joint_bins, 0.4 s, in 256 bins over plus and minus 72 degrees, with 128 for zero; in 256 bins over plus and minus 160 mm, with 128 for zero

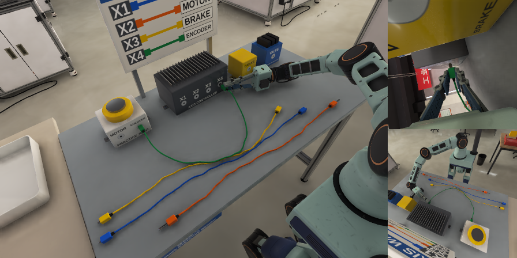R joints 55 96 44 50 32 83 -39, 621 -102 51, 34 94 -3, 0 -3 -100, 17. Torso joints 373. Base. Camera 59 392 651, 58 -30 -76, -56 -83 -9

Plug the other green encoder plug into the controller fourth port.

127 129 128 125 128 129 129 0 128 128 128 128
